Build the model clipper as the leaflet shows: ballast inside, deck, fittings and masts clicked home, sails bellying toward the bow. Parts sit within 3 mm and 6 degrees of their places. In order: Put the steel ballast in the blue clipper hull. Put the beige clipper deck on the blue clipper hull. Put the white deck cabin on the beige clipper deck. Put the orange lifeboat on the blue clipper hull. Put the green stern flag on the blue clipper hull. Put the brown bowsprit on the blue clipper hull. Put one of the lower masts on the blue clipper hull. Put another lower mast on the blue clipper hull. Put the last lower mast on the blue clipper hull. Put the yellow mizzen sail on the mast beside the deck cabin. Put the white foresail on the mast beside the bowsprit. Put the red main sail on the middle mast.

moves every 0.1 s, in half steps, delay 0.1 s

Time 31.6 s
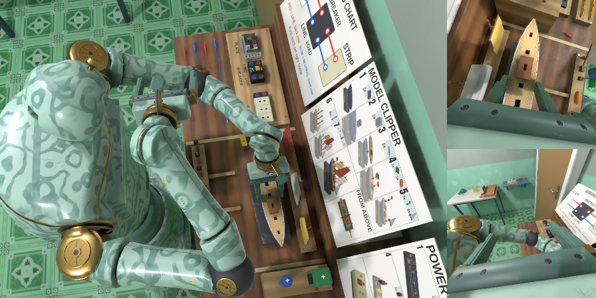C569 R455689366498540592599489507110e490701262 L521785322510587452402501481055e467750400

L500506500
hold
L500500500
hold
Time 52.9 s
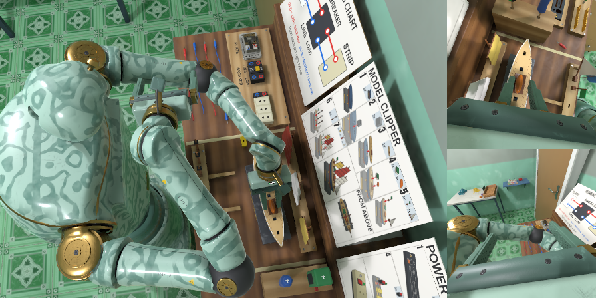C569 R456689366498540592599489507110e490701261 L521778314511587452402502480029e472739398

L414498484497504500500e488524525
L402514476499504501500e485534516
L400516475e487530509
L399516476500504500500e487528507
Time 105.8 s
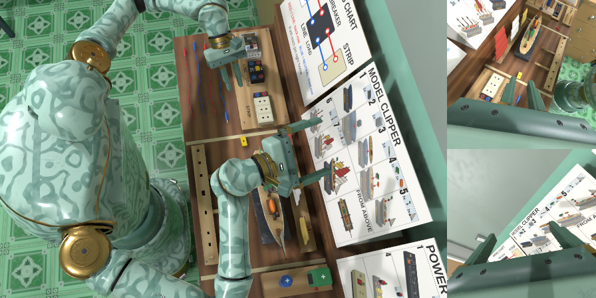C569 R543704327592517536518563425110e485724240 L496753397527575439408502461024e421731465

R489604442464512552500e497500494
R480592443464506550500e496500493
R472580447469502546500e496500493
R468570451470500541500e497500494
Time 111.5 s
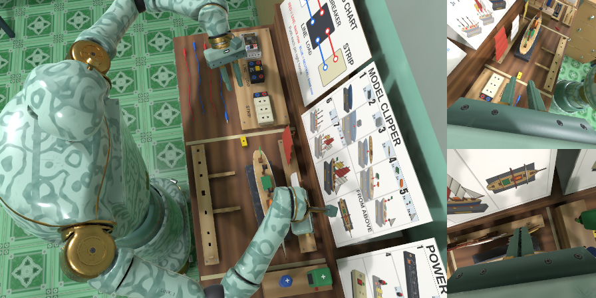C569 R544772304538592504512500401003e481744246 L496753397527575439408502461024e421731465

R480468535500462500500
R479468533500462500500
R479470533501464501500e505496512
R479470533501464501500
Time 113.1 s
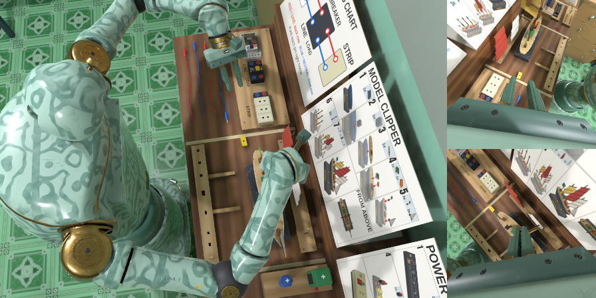C569 R526746334513593535595499467003e488733259 L496753397527575439408502461024e421731465

R484494521501464501500
R485498516500464500500e502504526
R485508516500470500500
R487526518500482500500
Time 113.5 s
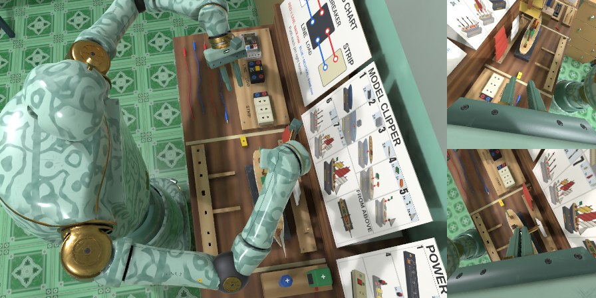C569 R523745338503593538600499494003e489733264 L496753397527575439408502461024e421731465

R490530512
R496516504500498500500
hold
R500498500
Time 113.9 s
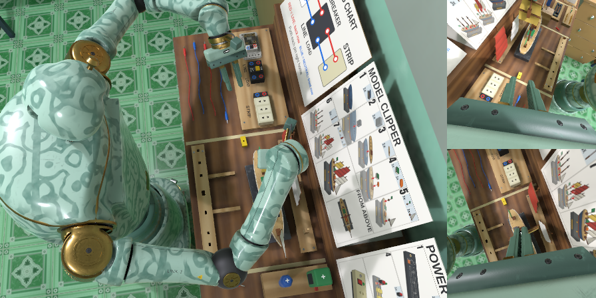C569 R521750340500593538600500500003e488737266 L496753397527575439408502461024e421731465

hold
R492500500
R476504500
R469508502497500500500
R470512500
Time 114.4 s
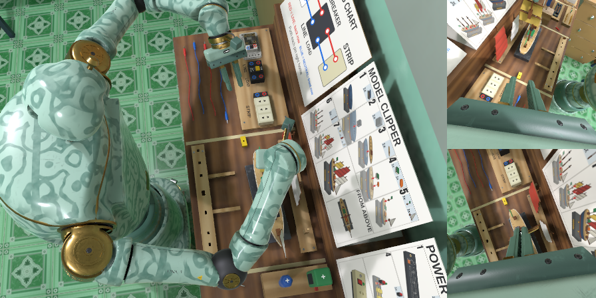C569 R519750340501593538600499500003e488737265 L496753397527575439408502461024e421731465

R480512499
R492508500
R497506500
R500506500
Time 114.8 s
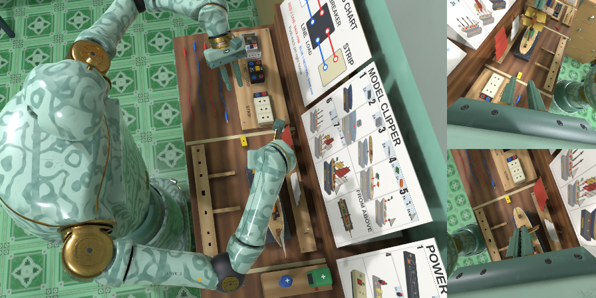C569 R515753341501593536600500500003e487739264 L496753397527575439408502461024e421731465

R500506500500502500500
R499504499
R499504499
hold
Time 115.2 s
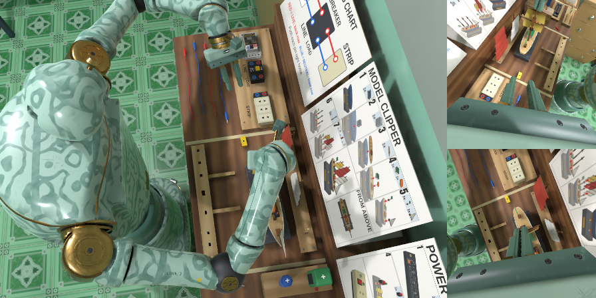C569 R515754341501593536600500499003e487740264 L496753397527575439408502461024e421731465

hold
hold
R497506500
R497512500
R500514500
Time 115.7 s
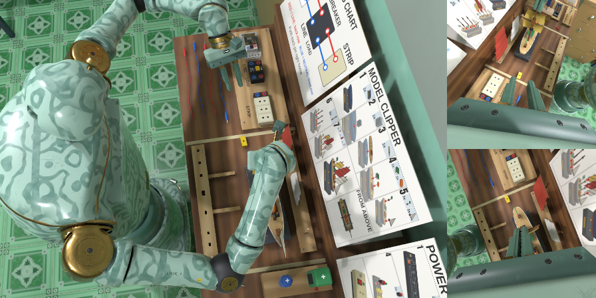C569 R515755341501593536600500499003e487741264 L496753397527575439408502461024e421731465

R500514500
R497514500
R497510500
hold
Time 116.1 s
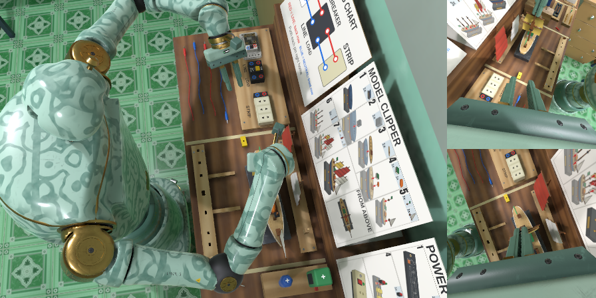C569 R515758341501593536600500499003e486743264 L496753397527575439408502461024e421731465

hold
hold
R500504500500500500521
hold
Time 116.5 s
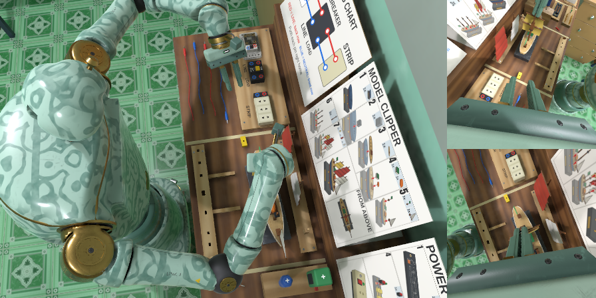C569 R515758341501593537600500499004e486743264 L496753397527575439408502461024e421731465

R500500500
R500492497
R503474492
R510460488500506500500
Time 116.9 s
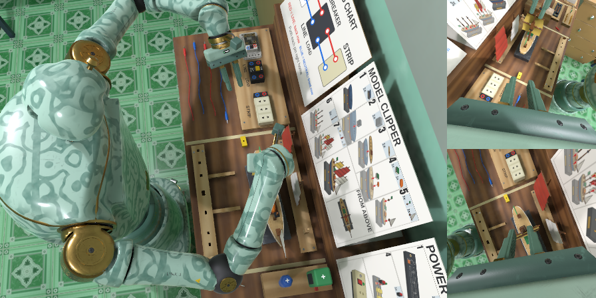C569 R515758340501593537600500499024e486743264 L496753397527575439408502461024e421731465

R517468489500518500500
R522486491500530500500
R526498492500534500500e500502500
R530502494501536499500
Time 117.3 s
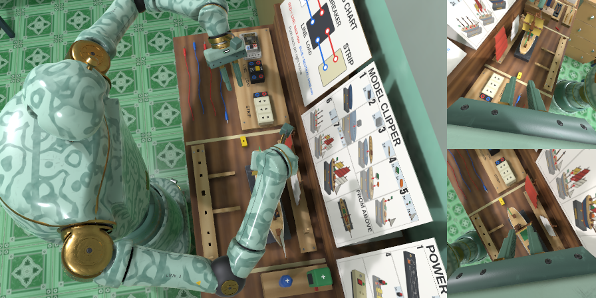C569 R519753338507593536599500483024e487738262 L496753397527575439408502461024e421731465

R533506494500536497500
R531504493500536497500
R531504493501536499500
R531504493501536499500
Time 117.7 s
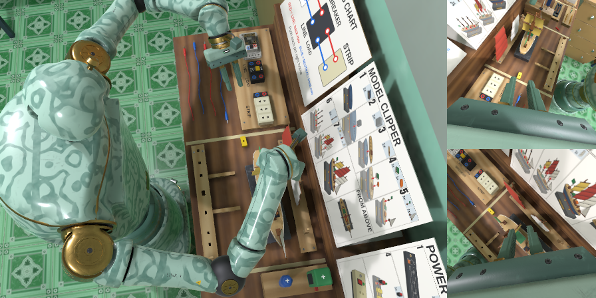C569 R526754337517593533590499457024e487739262 L496753397527575439408502461024e421731465

R530506494501534499500
R529506493500534497500
R527506491500536497500
R526508492501536499500
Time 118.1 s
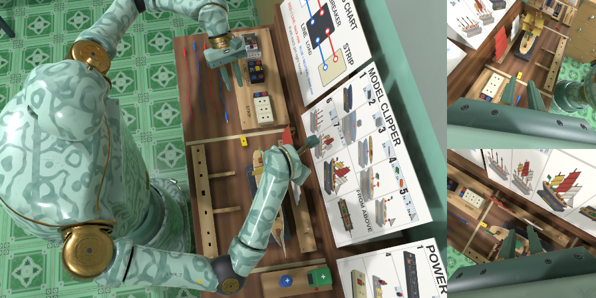C569 R533755335526592528576499435024e487738263 L496753397527575439408502461024e421731465

R524510494501534499500
R523512492501534499500
R520512492501536499500
R519514494499536499500
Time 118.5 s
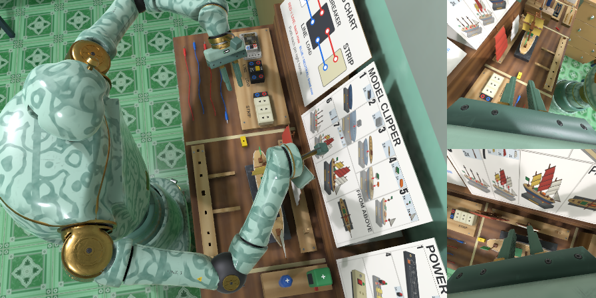C569 R539758334533592522556500417024e488738264 L496753397527575439408502461024e421731465

R516516494499536499500
R514518495501536499500
R512518495501534499500
R510518493500534497500e498510515
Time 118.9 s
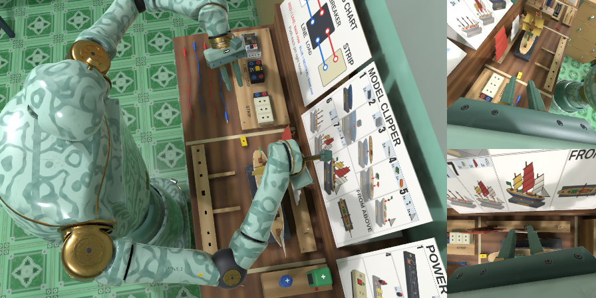C569 R542762332538592512531500405024e488738266 L496753397527575439408502461024e421731465

R507520493500536497500
R506522495501536499500
R504524496500534500500
R500524497500532500500
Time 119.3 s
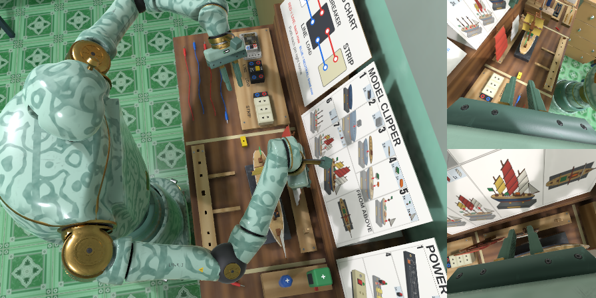C569 R544766331541591502505500400024e488739269 L496753397527575439408502461024e421731465

R500516497499520499500
R499504499
R499498499500502500500
hold
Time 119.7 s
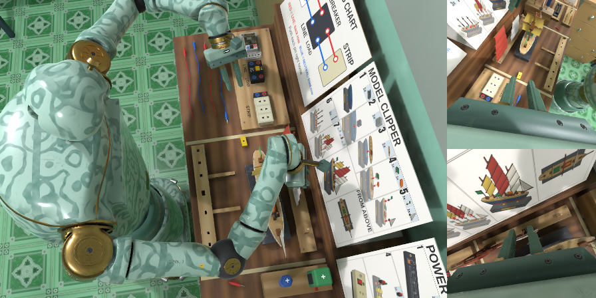C569 R544769331541591496493499400024e488740272 L496753397527575439408502461024e421731465

hold
R493516501501498499500
R487530501
R489532500501500499500
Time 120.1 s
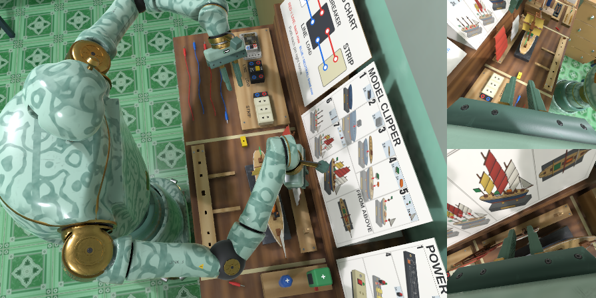C569 R543772331541591497493500400024e487741271 L496753398527575439408502461024e421731465

R493524498
R496514498
hold
hold
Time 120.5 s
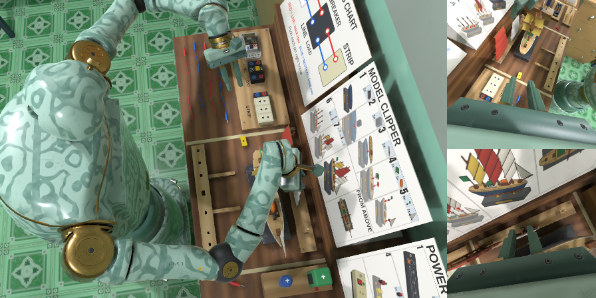C569 R542776331542591497492501400024e486744270 L496753397527575439408502461024e421731465

hold
R500498500500500500476
hold
hold
hold
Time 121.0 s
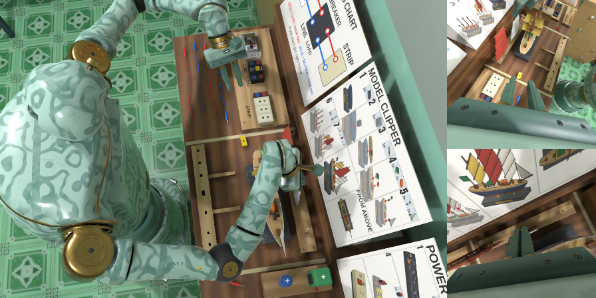C569 R542776331542591497492501400003e486744270 L496753397527575439408502461024e421731465

R497494500
R497482500
R500474500
R500470500
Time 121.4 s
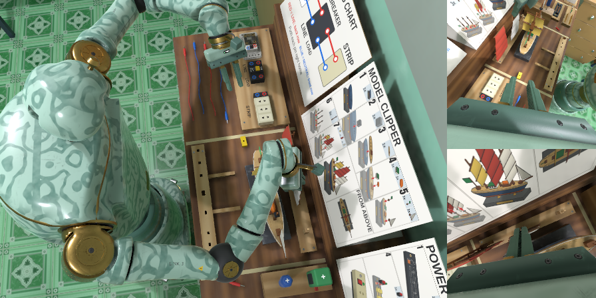C569 R542774331541591498492501400003e486744270 L496753397527575439408502461024e421731465

R500466500500496500500
R499458501500488500500
R499458501500478500500
R497468500500468500500
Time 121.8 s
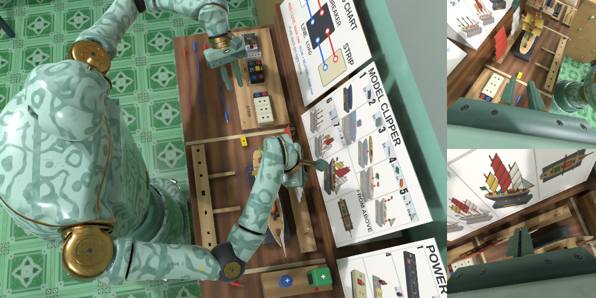C569 R542766331542591500499501400003e487740270 L496753397527575439408502461024e421731465

R497478497500464500500
R496482496500462500500
R495480491500462500500
R492476488499464501500
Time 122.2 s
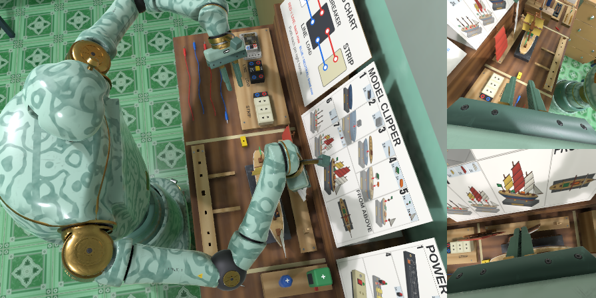C569 R542761331540591511526500403003e488739266 L496753397527575439408502461024e421731465

R491472484499464501500
R489468480500462500500
R487464474501464501500
R484460471501464501500e497492470
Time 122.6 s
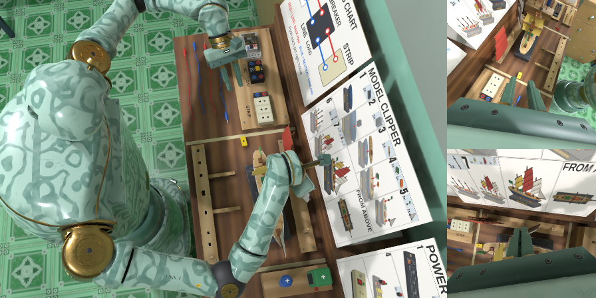C569 R540755327536591521551500414003e487738259 L496753397527575439408502461024e421731465

R484456468500462500500
R483454464499462501500
R482456463499464501500
R483462467500464500500
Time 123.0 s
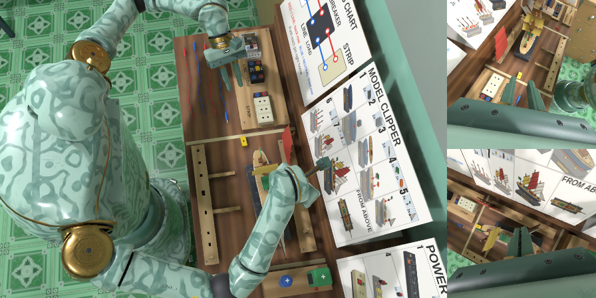C569 R536746320528591530573500432003e486735252 L496753397527575439408502461024e421731465

R484466471500464500500
R485470473499464501500
R487476474499464501500
R487480477500462500500
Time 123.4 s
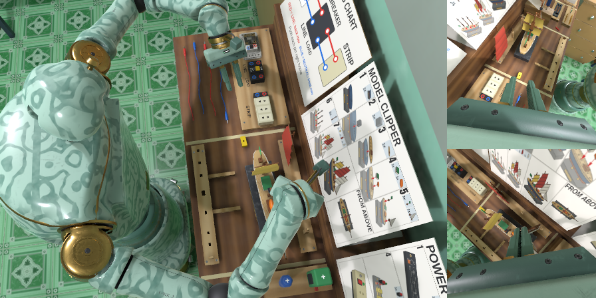C569 R533739313519591536589499454003e486731247 L496753397527575439408502461024e421731465

R487484480500462500500
R488488481499464501500
R489492483499464501500
R491496484500462500500
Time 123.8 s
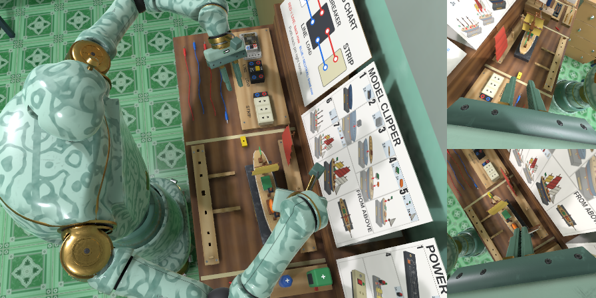C569 R530736309508591540598500481003e485729244 L496753397527575439408502461024e421731465

R491510484500470500500
R489530483500486500500
R492534486500496500500
R496518493
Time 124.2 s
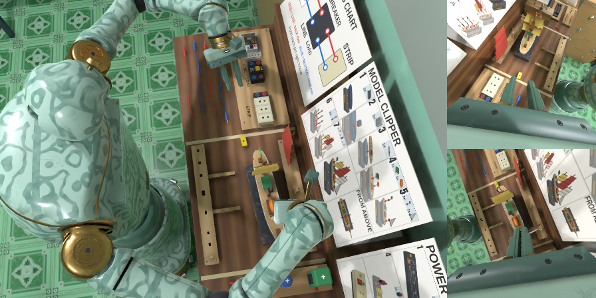C569 R528740305501591541600499498003e484730243 L496753397527575439408502461024e421731465

hold
hold
hold
R484502501
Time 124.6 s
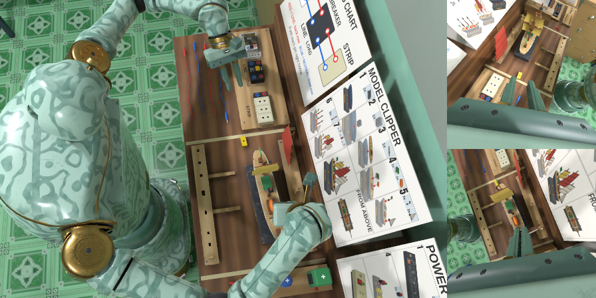C569 R528741305501591540600499498003e483732242 L496753397527575439408502461024e421731465

R469504502499500501500e493510490
R469506502
R474508502499500501500
R484510501
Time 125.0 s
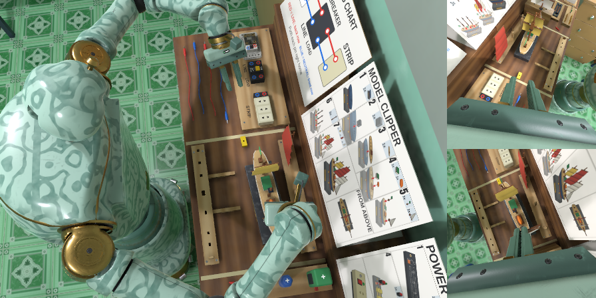C569 R523742305501592540600500498003e482734240 L496753397527575439408502461024e421731465

R494508500
R499504499
R500504500
R500506500
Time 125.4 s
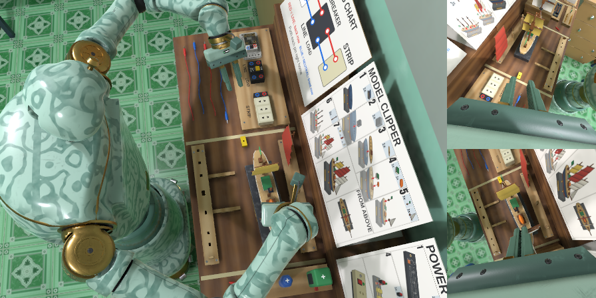C569 R522744305501592540600500498003e481735239 L496753397527575439408502461024e421731465

hold
R499502499
hold
hold
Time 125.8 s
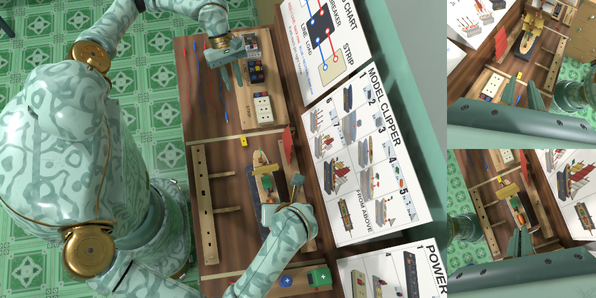C569 R522745305501592539600500498003e481736239 L496753397527575439408502461024e421731465

hold
R500506500
R500512500
R497516500
R497516500
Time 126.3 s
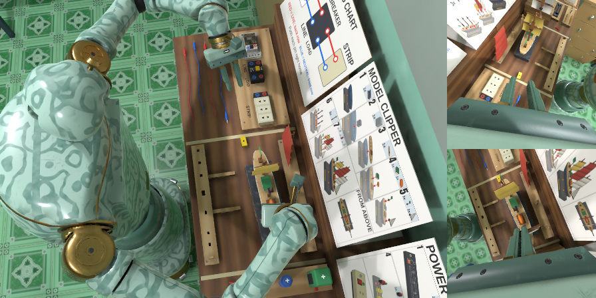C569 R522747305501592540600500498003e481737239 L496753397527575439408502461024e421731465

R499512499
R500508500
R500506500
hold
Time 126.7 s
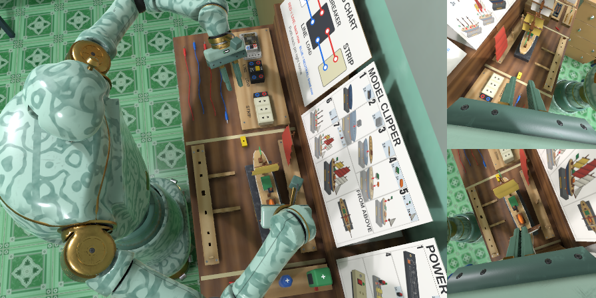C569 R522749305501592540600500498003e480739239 L496753397527575439408502461024e421731465

hold
R500502500499500501521
hold
R497498500
R497492497
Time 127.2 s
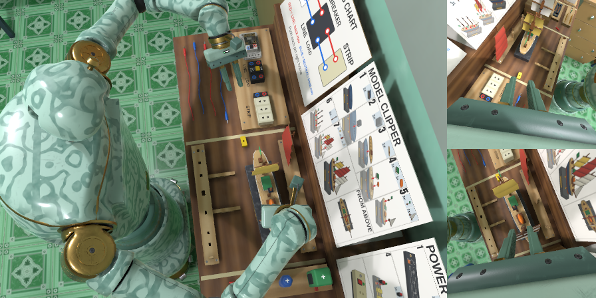C569 R522750305500592539600500498024e480739240 L496753397527575439408502461024e421731465

R499468493
R500446489501504499500
R500450492500518497500
R502468496500530500500
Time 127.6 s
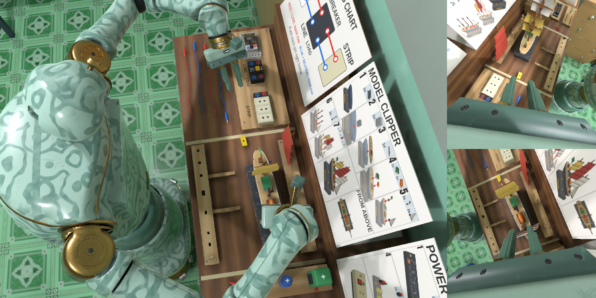C569 R522743304501592539600500497024e481735238 L496753397527575439408502461024e421731465

R506484503500536500500
R505494509501538499500
R505498514501538499500
R506502519501538499500
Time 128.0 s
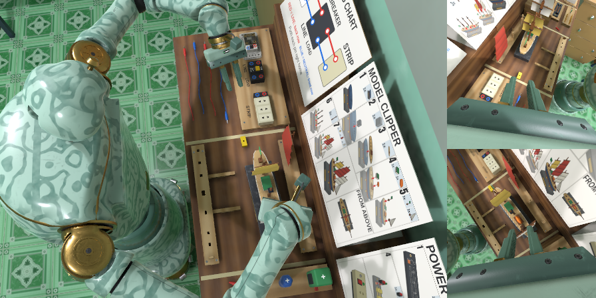C569 R523739304511592538596499472024e481731236 L496753397527575439408502461024e421731465

R508504523500536500500
R509506527500536500500
R510508532501538499500e510502526
R510510537500538497500e513504532
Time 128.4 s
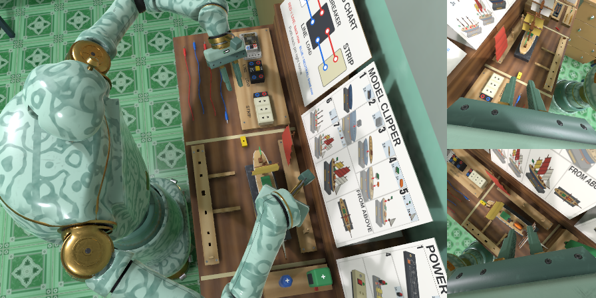C569 R525740309521592533585500447024e482730238 L496753397527575439408502461024e421731465

R510512543500536497500
R512514546501536499500
R514516550501538499500
R513516556501536499500
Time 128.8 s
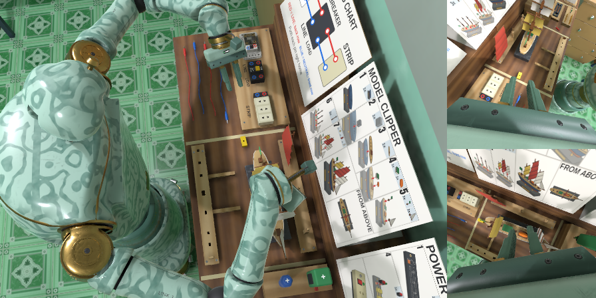C569 R528743318531591526566499425024e486730246 L496753397527575439408502461024e421731465

R513520561500536500500
R516522564500538500500
R516524570500538497500
R517526574500536497500
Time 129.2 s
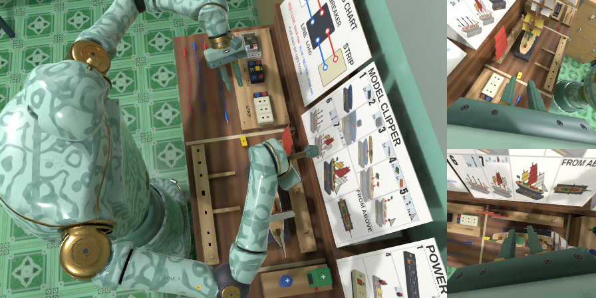C569 R531748331537591517543499410024e490728259 L496753397527575439408502461024e421731465

R517528580501536499500
R518530584501536499500
R516532588500536497500
R515532587500534497500
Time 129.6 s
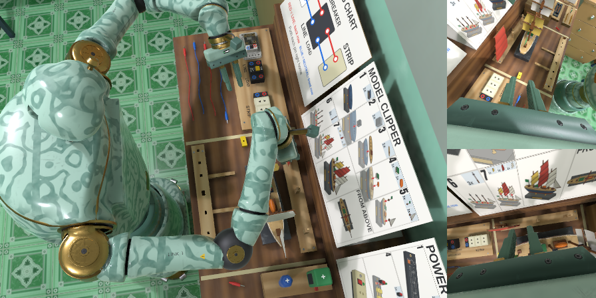C569 R535754348541591506516499401024e491726279 L496753397527575439408502461024e421731465

R516526576501530499500
R511520556501520499500
R504510531501510499500
hold
